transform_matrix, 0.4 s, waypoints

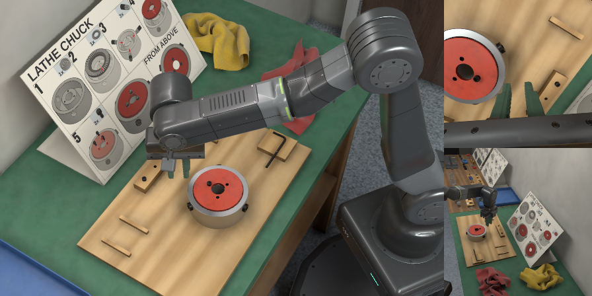R 517 -221 90, 0 0 -100, 93 -37 0, 20. Camera 715 489 1147, -23 -55 -80, -92 39 -1
matrix: 0.370 0.929 0.004 0.517 0.929 -0.370 0.000 -0.221 0.001 0.004 -1.000 0.090; gripper: 0.020

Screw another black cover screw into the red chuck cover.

matrix: -0.403 0.915 -0.001 0.551 0.915 0.403 0.001 -0.247 0.001 -0.001 -1.000 0.086
